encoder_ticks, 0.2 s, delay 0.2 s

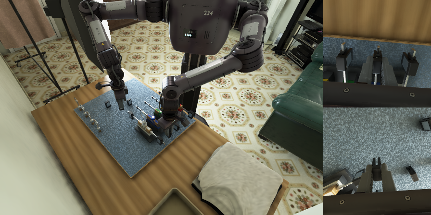R joints 89 74 -111 115 -70 -13 3, 378 -343 878, 2 -4 -100, -81 -59 0, 14. L joints 86 -4 -116 71 -64 4 45, 462 -58 836, 0 0 -100, 85 -53 0, 14. Torso joints 773. Base. Camera 958 25 1542, -67 -16 -73, -24 97 0
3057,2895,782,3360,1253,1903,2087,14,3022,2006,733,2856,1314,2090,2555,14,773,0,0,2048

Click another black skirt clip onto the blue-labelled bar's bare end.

3063,2863,786,3399,1221,1892,2351,0,3019,2004,731,2853,1316,2089,2554,0,775,0,0,2048
